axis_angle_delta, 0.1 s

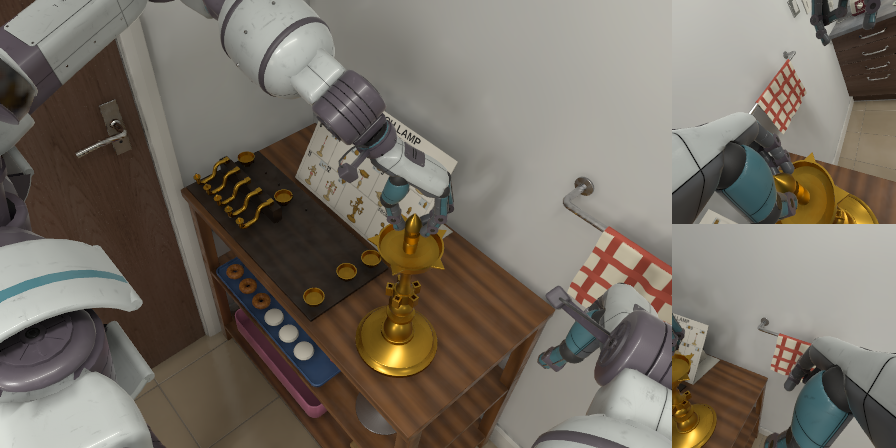R 565 -504 445, 0 36 -93, 100 2 1, 43, tips 21 15 153, 22 101 155, 9 55 93. L 604 -187 386, 1 2 -100, -73 68 0, 23, tips 22 -36 153, 34 -79 155, 9 -79 155. Base. Camera 61 -608 1117, 44 51 -74, 76 -65 0

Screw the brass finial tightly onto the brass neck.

right position: 0.0 0.0 0.0; gripper: 4.2; thumb: 0.1 0.0 0.0; index: 0.0 0.1 0.0; middle: 0.0 0.0 0.0
left position: 0.0 0.0 -0.1; rotation: -0.06 0.03 -1.00 16.7; gripper: 0.8; thumb: 0.0 -1.0 -0.3; index: -0.1 0.4 -0.1; middle: -0.1 0.7 -0.2
base: 0.0 0.0 0.0
